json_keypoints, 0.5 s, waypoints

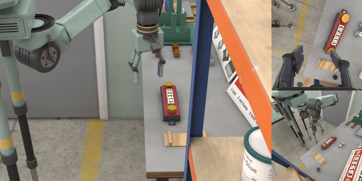R 571 -119 940, 1 0 -100, 98 20 1, 70. Camera 421 -1228 1601, 8 84 -54, 99 -10 -1
{"arm": {"points": [569.1, -119.0, 1059.9, 526.4, -127.9, 939.4, 614.8, -109.6, 940.5]}}

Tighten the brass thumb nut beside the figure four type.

{"arm": {"points": [552.9, -113.5, 1076.4, 508.8, -122.3, 956.3, 597.1, -103.5, 956.5]}}
